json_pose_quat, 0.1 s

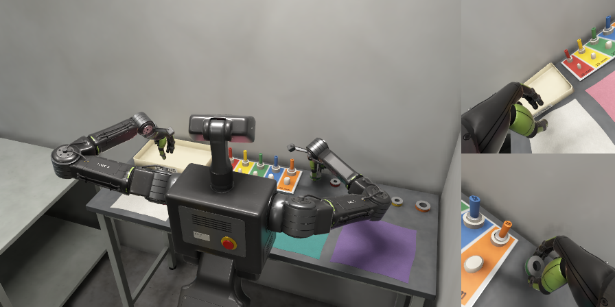R 568 -166 47, -1 0 -100, 100 1 -1, 38, tips 15 20 124, 24 72 125, 6 72 125, -10 41 57, -22 41 51. L 378 396 161, 0 0 -100, -100 1 0, 29, tips 15 -25 125, 24 -68 125, 6 -69 126, -10 -40 66, -21 -39 60. Base. Camera -885 -416 1172, 76 32 -57, 36 -93 -5
{"right": {"position": [0.568, -0.166, 0.047], "rotation": [0.003, -0.704, -0.710, 0.002], "gripper": 0.038, "thumb": [0.015, 0.020, 0.124], "index": [0.024, 0.072, 0.125], "middle": [0.006, 0.072, 0.125], "ring": [-0.010, 0.041, 0.057], "little": [-0.022, 0.041, 0.051]}, "left": {"position": [0.378, 0.396, 0.161], "rotation": [0.001, 0.705, -0.710, 0.001], "gripper": 0.029, "thumb": [0.015, -0.025, 0.125], "index": [0.024, -0.068, 0.125], "middle": [0.006, -0.069, 0.126], "ring": [-0.010, -0.040, 0.066], "little": [-0.021, -0.039, 0.060]}, "base": [0.000, 0.000, 0.000]}

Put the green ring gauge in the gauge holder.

{"right": {"position": [0.558, -0.157, 0.067], "rotation": [0.003, -0.695, -0.719, 0.002], "gripper": 0.023, "thumb": [0.016, 0.042, 0.119], "index": [0.023, 0.060, 0.122], "middle": [0.006, 0.062, 0.122], "ring": [-0.010, 0.043, 0.056], "little": [-0.021, 0.042, 0.051]}}
